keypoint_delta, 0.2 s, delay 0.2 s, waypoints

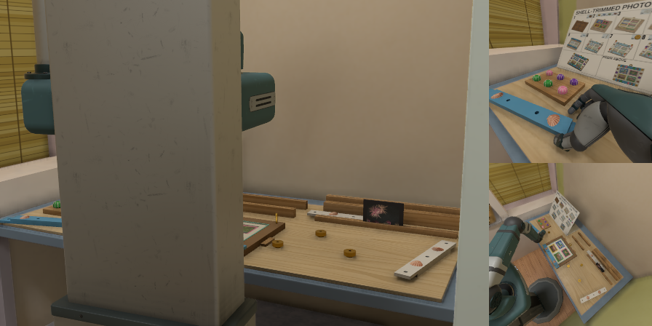R -406 436 1454, -61 79 12, 20 0 98, 30, tips 15 15 124, 15 77 126, 7 44 74. Base. Camera 1259, 0 19 98, 100 1 0

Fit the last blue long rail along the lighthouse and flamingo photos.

R508500522498500500502500508t500501500i500501500m500500500 B500500500
